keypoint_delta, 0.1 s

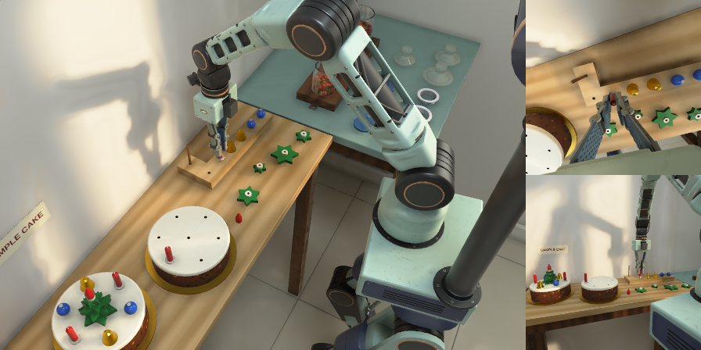R -104 937 913, -1 100 0, 52 1 86, 12. Camera 1018, 1 75 66, 100 -1 0

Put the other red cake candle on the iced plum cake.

R500461496503500505498500497
